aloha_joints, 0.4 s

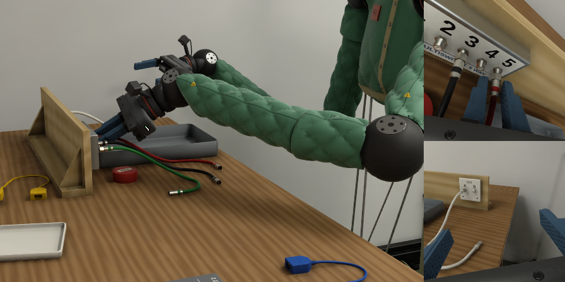R joints 1 16 14 125 57 -49 136, 725 -347 136, 91 41 -7, 41 -87 27, 110. L joints 51 43 -61 107 18 -60 -92, 902 173 80, 84 -12 -53, 15 -88 44, 17. Torso joints 641. Camera 975 1633 452, -21 -94 -25, -98 22 0
[0.896, 0.743, -1.066, 1.862, 0.312, -1.047, -1.606, 0.16, 0.019, 0.276, 0.251, 2.174, 0.988, -0.853, 2.371, 1.00, 0.641]

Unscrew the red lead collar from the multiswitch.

[1.161, 0.605, -1.405, 1.766, 0.204, -1.639, -2.112, 0.16, 0.019, 0.276, 0.251, 2.175, 0.989, -0.853, 2.371, 1.00, 0.641]
